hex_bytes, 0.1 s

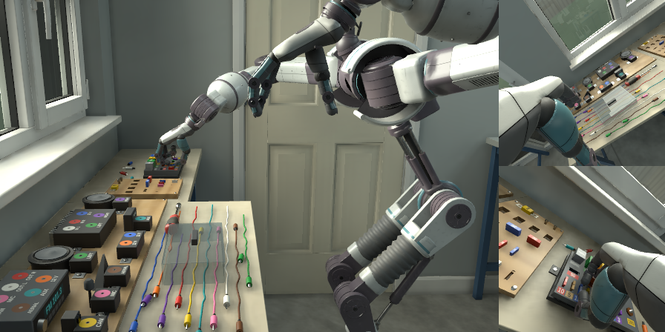R -290 448 1749, -5 100 4, -100 -5 3, 4, tips 22 41 134, 27 73 134, 9 56 78. L 87 117 921, 0 100 0, 100 0 -1, 119, tips 22 14 152, 30 -130 154, 6 -130 154. Base. Camera 487, 0 25 97, 100 0 0

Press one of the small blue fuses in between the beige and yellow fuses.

8028027B9800800800FF6800800800800800800800800800800800800800800800000800800800800800800800800800800800800
